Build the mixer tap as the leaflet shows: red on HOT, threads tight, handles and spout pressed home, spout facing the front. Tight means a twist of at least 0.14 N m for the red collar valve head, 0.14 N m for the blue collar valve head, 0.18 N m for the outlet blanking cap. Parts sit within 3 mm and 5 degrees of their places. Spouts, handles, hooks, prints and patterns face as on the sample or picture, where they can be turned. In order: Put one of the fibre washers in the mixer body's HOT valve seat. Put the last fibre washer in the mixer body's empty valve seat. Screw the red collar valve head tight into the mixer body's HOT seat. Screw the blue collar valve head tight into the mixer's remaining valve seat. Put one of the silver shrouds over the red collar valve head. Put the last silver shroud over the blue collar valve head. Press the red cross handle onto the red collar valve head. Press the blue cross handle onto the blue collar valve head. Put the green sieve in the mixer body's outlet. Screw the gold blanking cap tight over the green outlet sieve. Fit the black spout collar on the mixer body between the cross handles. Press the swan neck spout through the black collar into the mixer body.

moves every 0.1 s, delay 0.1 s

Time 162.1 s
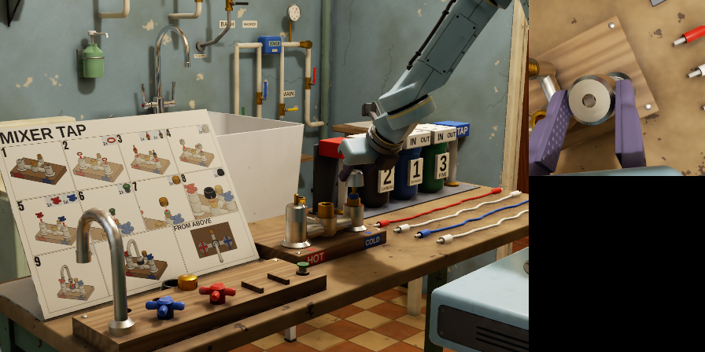C511 R547579602468577556588501548037e611474571

R500518500500501500500
R500515500
R500513500
R500508499
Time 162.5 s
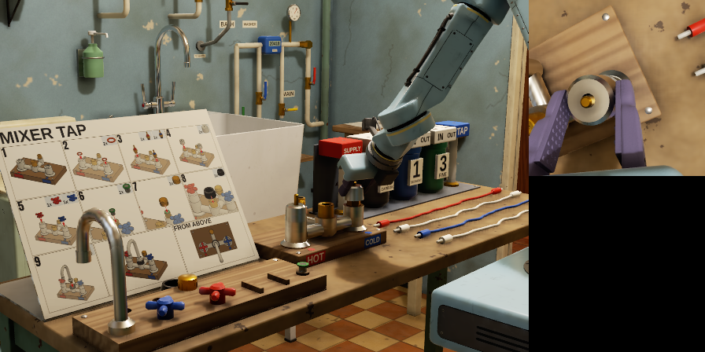C511 R547586602469576557588501547037e610480576

hold
hold
R500500500500500500510
R500500500500500500509
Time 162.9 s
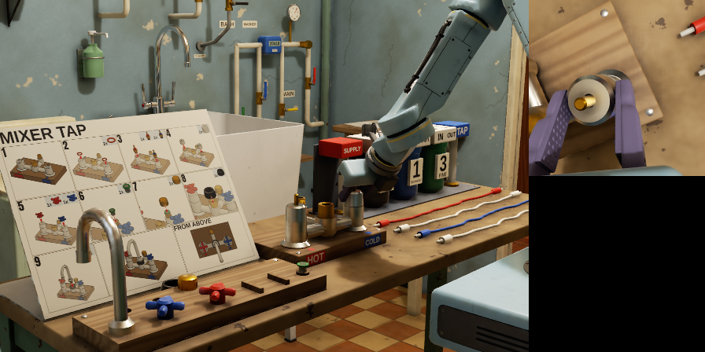C511 R547588602469576557588501547037e609482578

hold
hold
hold
hold
R501491500
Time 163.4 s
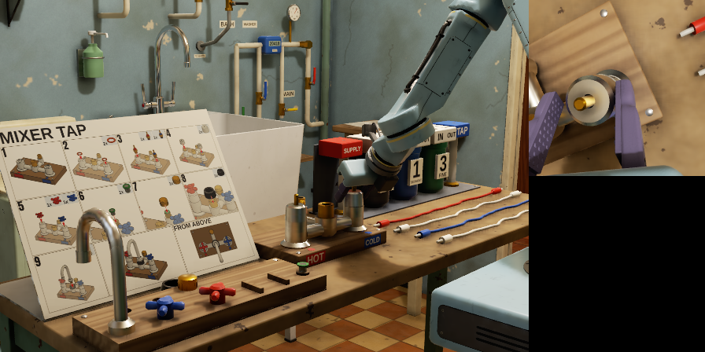C511 R547588602469576557588501547046e609482578

R502481501
R502472500500499500500e510477479
R498469497500497500500
R486472482500492500500
